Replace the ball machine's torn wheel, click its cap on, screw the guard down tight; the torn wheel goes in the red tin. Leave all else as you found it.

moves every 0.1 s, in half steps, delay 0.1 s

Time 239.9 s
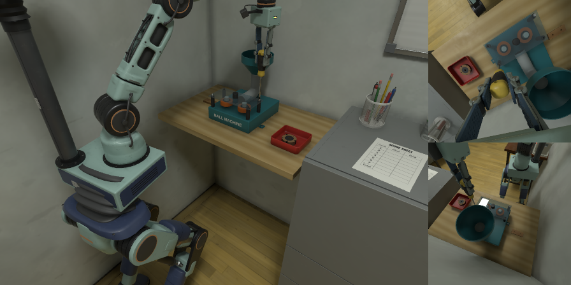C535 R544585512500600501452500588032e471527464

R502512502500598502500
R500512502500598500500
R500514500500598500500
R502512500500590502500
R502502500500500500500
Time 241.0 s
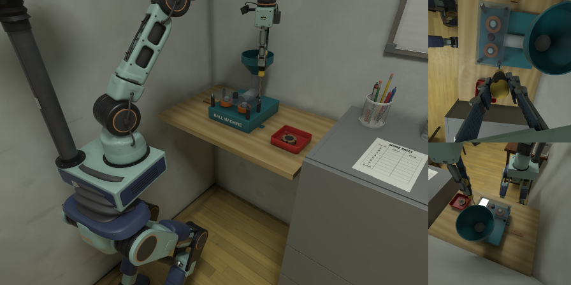C535 R544585512500600501530499595032e469527467

R502506500500528500500
R502510500500540500500
R502510500500544500500
R502512500500546500500
R502512500500550500500
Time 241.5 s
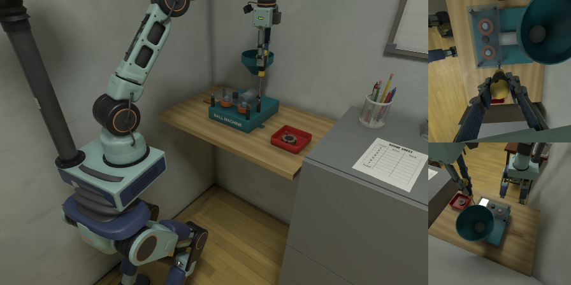C535 R544585512500600501552499586032e469527468

R502512500500542500500
R502512500500530500500
R502512500500524500500
R502512500500522500500
R502500500500498500500
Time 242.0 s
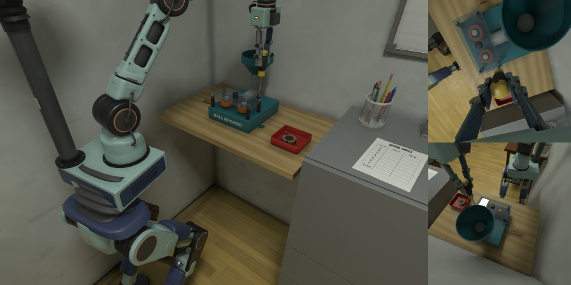C535 R544585512500600501574499567032e468527469

hold
R502502500500496500500
hold
hold
R500490502
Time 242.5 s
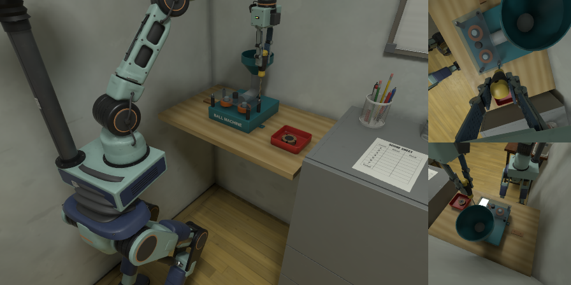C535 R544585512500600501573500568032e468528469

R500480500
R500470500
R500468500500496500500
R489476504500476500500
R478486508500450500500
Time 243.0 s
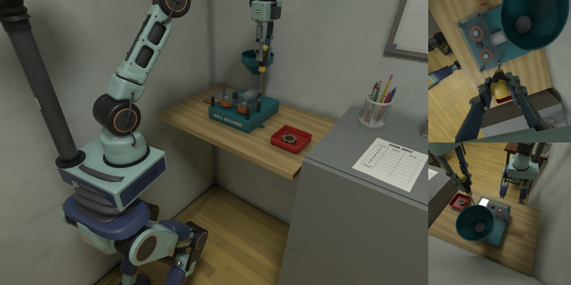C535 R544579512500600500572499569032e469528469

R468486510500422500500
R465486512500402502500
R461486513500394502500
R459486515500390502500
R455486514500392500500
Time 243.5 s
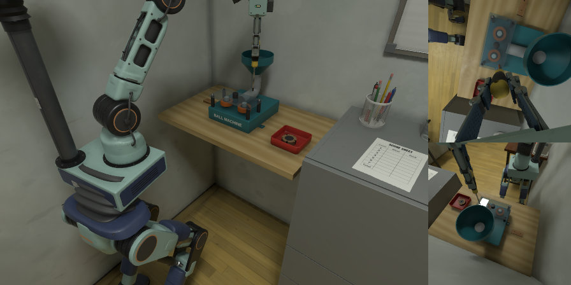C535 R536576515500600501506499600032e465524466

R453490514500390500500
R454494516500390502500
R455496514500390502500
R453500514500392502500
R449498513500390500500
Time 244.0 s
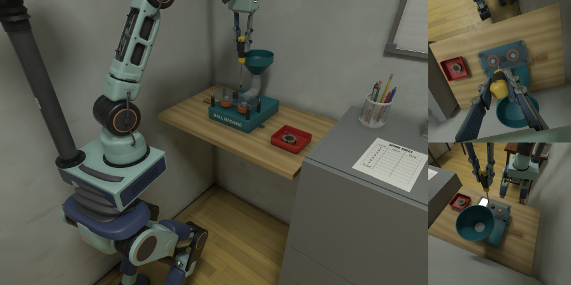C535 R524573519499600500418499557032e459519462

R450498515500390500500
R452500515500390502500
R453502514500390502500
R455506512500390502500
R456508508502390500500
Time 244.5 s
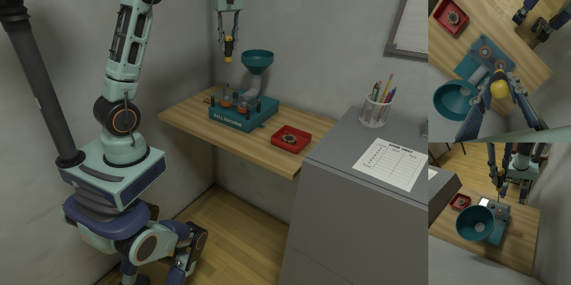C535 R510574522500600499409499460032e453516457

R458512508502390500500
R459514513500390502500
R463514513500394502500
R466514510500404500500
R470512507500416500500
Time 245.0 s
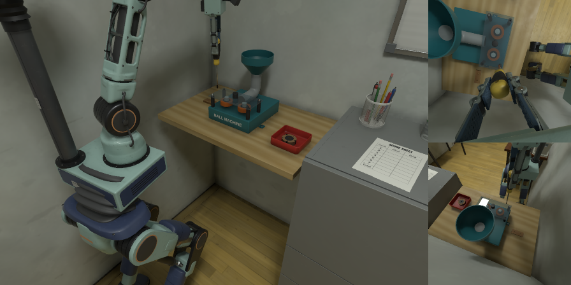C535 R499577526499600500486499401032e449514454

R481514505500436500500
R495514503500458502500
R500508498502480502500
R500502498502492500500
hold
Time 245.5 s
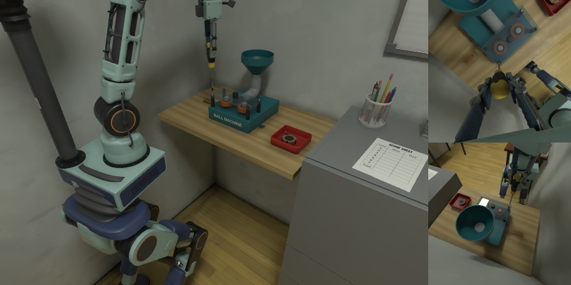C535 R495580526499600500537500407032e448513452

hold
R499508504498502500500
R497518504
R498522502
R498520500500506498500
